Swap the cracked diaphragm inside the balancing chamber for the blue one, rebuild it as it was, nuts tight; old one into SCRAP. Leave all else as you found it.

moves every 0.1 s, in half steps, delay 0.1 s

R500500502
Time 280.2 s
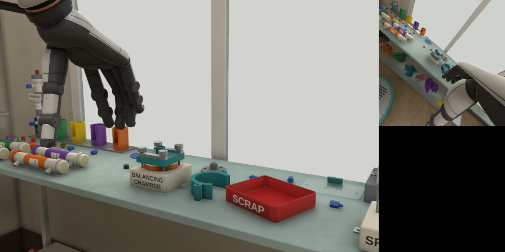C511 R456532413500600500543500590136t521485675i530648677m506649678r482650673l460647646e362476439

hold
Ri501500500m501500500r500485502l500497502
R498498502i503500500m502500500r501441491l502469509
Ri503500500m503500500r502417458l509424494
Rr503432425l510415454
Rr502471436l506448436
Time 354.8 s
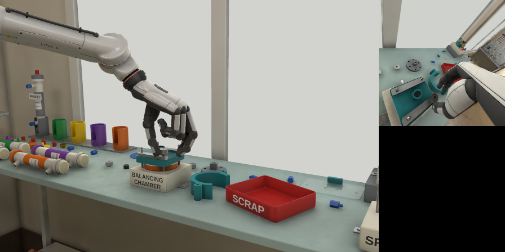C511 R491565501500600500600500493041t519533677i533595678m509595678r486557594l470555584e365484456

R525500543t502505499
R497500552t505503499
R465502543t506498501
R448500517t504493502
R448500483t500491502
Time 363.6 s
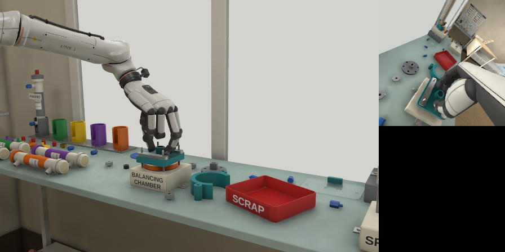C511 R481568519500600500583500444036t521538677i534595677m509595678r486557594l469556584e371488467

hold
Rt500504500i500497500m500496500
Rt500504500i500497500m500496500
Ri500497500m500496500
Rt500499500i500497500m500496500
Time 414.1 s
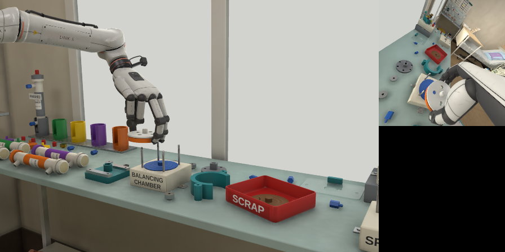C511 R473559522498600500569501427092t521508677i534621678m509621678r486560580l469560572e372489471

R530506489
R504498498
hold
hold
hold
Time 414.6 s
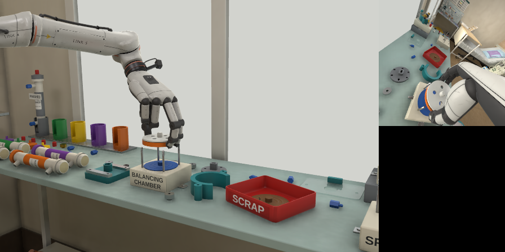C511 R482561519500600500566500425092t521508677i534621678m509621678r486560580l469560572e377491473

hold
hold
R496496500
hold
hold
hold
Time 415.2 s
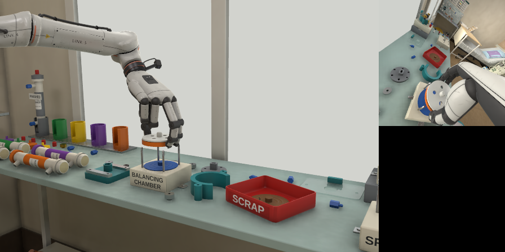C511 R481561519500600500566500425092t521508677i534621678m509621678r486560580l469560572e377491473

R500500498
R502504498
R500512498
R498518498
R498522498
R498524498
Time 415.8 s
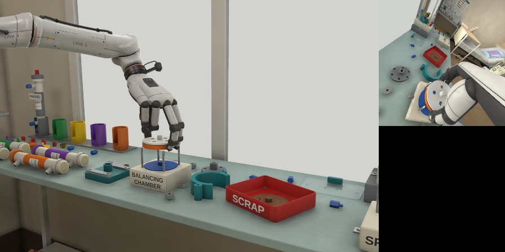C511 R482564519500600500566500425092t521508677i534621678m509621678r486560580l469560572e377491473

R498530498
R498538498
R500540498
R500536500
R498526500
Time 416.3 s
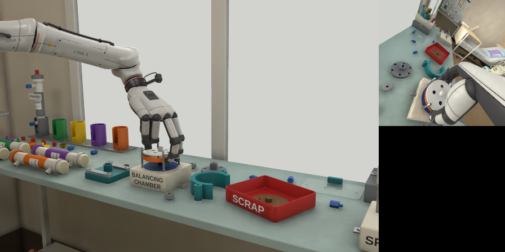C511 R482574519500600500566500425092t521508677i534621678m509621678r486560580l469560572e378492474

R498516498
R498506498
hold
hold
Rt501510500i500494500m500496500r500501499
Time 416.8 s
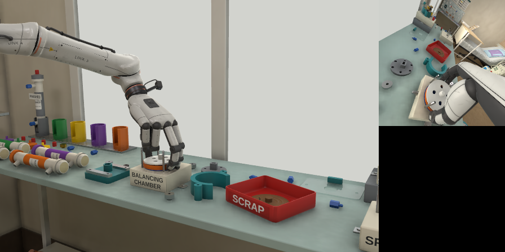C511 R482578519500600500566500425092t521508677i534621678m509621677r486560580l469560572e379492474

Rt500503500i500498500m500499500r500501500
Rt500499500i500501500m500501500r500499500
Rt500499500i500502500r500499500
Rt500499500i500502500m500502500
Rt500498500i500502500m500503500
Rt500495500i500507500m500508500r500500502l500499502
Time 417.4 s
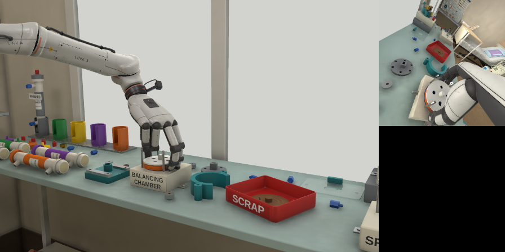C511 R481577519500600500566500425097t521505677i534623678m509623677r486560580l469560572e379492474

Rt500491500i500511500m500514500r500499505
Rt500494500m500513500l501497507
Rt500498500m500510500r500498509l501499504
R500496498l501498507
R498482498t500501500m500498500r500499506l501499506
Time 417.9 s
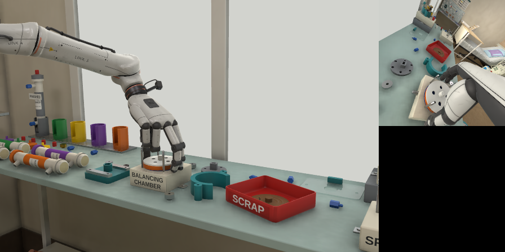C511 R482577519500600500566500425117t521498677i534634678m509640678r486557590l469557579e379492474

R498464500m500495500r500500503l501499505
R498450500r500500503
R498444498
R500442498l500500501
R500446498
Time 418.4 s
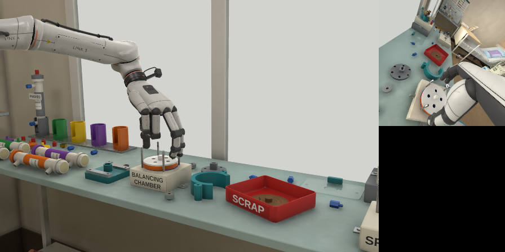C511 R482565519500600500566500425115t521498677i534634678m509635678r486557594l470556584e377491473

R498466498
hold
R500498500
hold
R492498502t500503500i500496500m500497500
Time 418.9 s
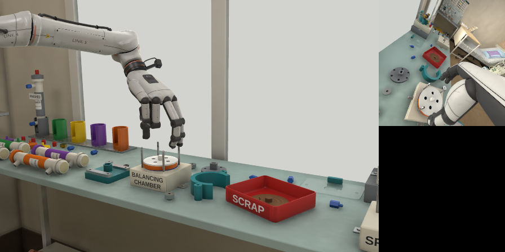C511 R482560519500600500566500425115t521498677i534634678m509635678r486557594l470556585e377491473

R460492513500496500500t500509500i500491500m500491500
R425484528500490500500t500512500i500487500m500487500
R407486533500488500500t500512500i500487500m500488500
R403496535500488500500t500511500i500487500m500488500
R403500535500490502500t500511500i500487500m500488500
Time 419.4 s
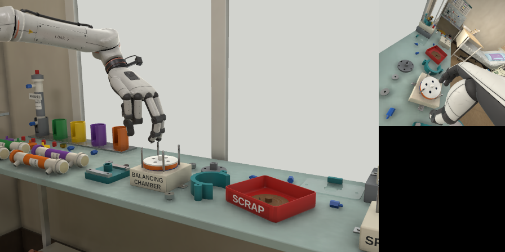C511 R463558526501600500572499430082t522514677i534616678m509619678r486557594l470556585e366487468

R401504535500488502500t500510500i500488500m500488500
R407520533500488502500t500510500i500488500m500488500
R419540530500486504500t500509500i500488500m500488500
R441568520500486504500t500509500i500495500m500489500
R468582511500488502500t500510500i500495500m500495500
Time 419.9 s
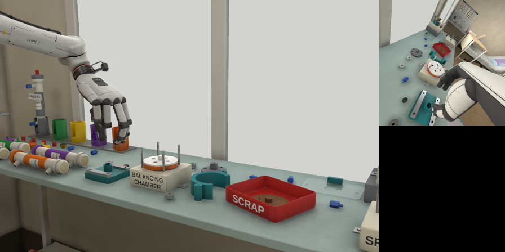C511 R441567534501600499580499440048t521529677i534598678m509599678r486557594l470556585e358484464

R488558504t500499500i500499500m500501500
R496518500502498502500t500502500i499496500m500498500r500500499l501500499
Rt500502500i500499500m500498500r499500500l501500500
Rt500505500m500497500
Rt500502500i500499500
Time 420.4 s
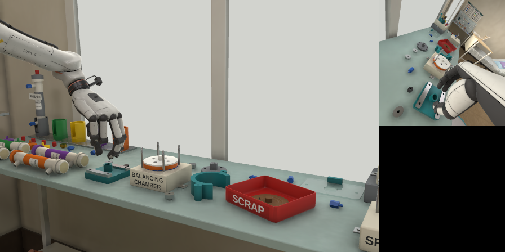C511 R439574535500600500582500442039t522535677i534595678m509596678r485557594l470556585e358484464

Rt500506499i499497500m500497500r500500498l500500498
R502500498t500502500i500499500m500499500r501500500l500499500
Ri500501500m500501500l500500501
Rl500500501
hold
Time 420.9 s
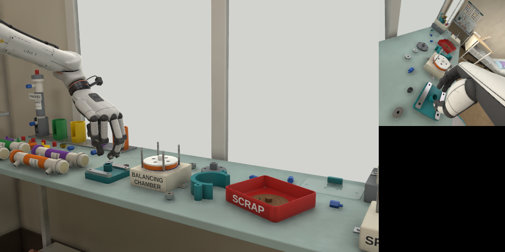C511 R439575535500600500581500442036t522537677i533595678m509595678r486557594l469555585e358484464

Ri500501500
hold
R500508498
R500522498
R500532500
R500530500
R498528498
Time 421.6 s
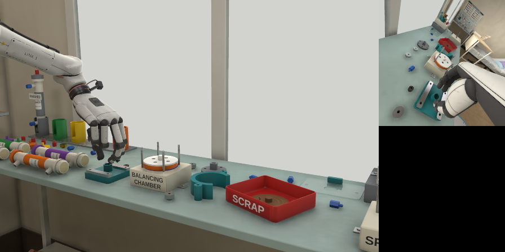C511 R440579535500600500582500442037t522537677i533595678m509595678r486557594l469555585e359485465

R498526498
R500520500
R500508500
hold
hold
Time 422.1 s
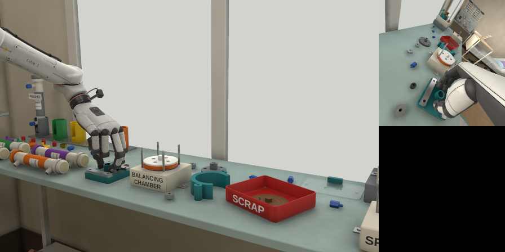C511 R439585535500600500582500442037t522537677i533595678m509595678r486557594l469555585e360485467

hold
Rt500503500i500497500m500498500
Rt500505500i500495500m500495500
Rt500505500i500495500
Rt500505500i500495500m500495500
Rt500504500i500495500m500495500
